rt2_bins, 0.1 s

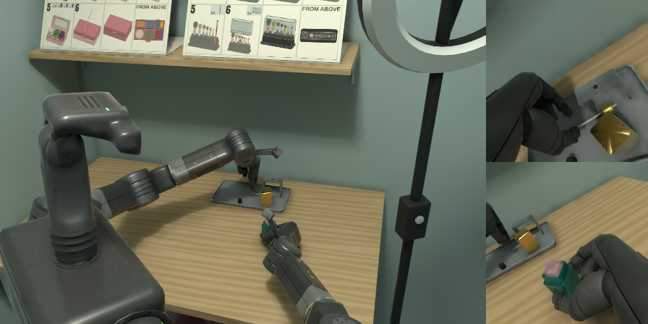R 559 197 829, 0 87 -50, 100 0 0, 16, tips 15 26 124, 15 69 125, 7 45 63, -10 43 55, -22 42 51. L 654 396 848, -1 1 -100, -73 -68 0, 6, tips 15 -31 124, 15 -62 125, 6 -44 75, -10 -40 66, -22 -39 60. Base. Camera -54 -581 1616, 49 72 -49, 81 -59 -5

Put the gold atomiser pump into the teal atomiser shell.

0 128 128 128 128 128 128 253 128 128 128 128 128 128 128 128 128 128 128 128 128 128 128 128 128 122 128 128 128 243 128 126 128 128 129 127 128 128 128 128 128 128 128 128 128 128 128 128
